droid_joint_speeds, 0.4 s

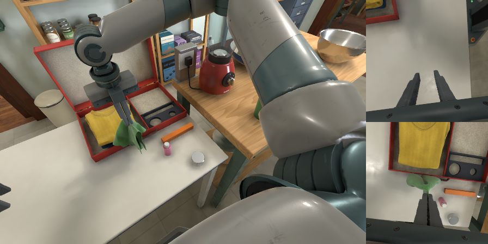R joints 110 25 -110 112 103 -76 82, 530 -88 199, -1 -4 -100, 1 -100 4, 2. L joints 110 55 -116 123 96 -77 -25, 494 288 157, -3 0 -100, -100 -1 3, 39. Torso joints 703. Base. Camera 120 -42 624, 54 -36 -76, -55 -83 0

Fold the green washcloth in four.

[-0.03, 0.13, -0.07, -0.42, -0.01, -0.13, -0.53, 0.98, 0.00, 0.00, 0.00, 0.00, 0.00, 0.00, 0.00, 0.70, -0.001, 0.000, 0.000, 0.000]
